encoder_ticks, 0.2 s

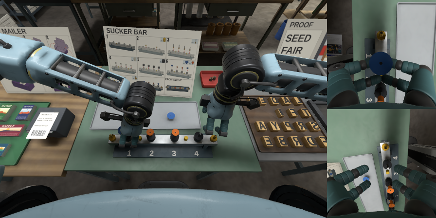R joints 89 55 -84 136 -87 94 88, 329 -154 163, 0 -1 -100, -99 13 0, 46, tips 19 -31 115, 19 31 115, -19 31 115, -19 -31 115. L joints 107 26 -116 128 -87 86 98, 312 127 98, 1 33 -94, 100 0 1, 9, tips 19 11 108, 19 -13 108, -19 -7 105, -19 8 105. Torso joints 735. Base. Head 0 57. Camera 123 0 562, 54 0 -84, 0 -100 0
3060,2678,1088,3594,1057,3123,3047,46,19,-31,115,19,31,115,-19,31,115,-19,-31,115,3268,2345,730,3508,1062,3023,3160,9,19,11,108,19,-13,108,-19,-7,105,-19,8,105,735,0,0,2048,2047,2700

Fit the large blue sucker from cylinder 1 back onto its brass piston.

3060,2678,1088,3594,1057,3123,3047,47,19,-32,115,19,31,115,-19,31,115,-19,-31,115,3260,2342,722,3505,1052,3018,3163,0,19,7,105,19,-7,104,-19,-7,105,-19,7,105,735,0,0,2048,2045,2700
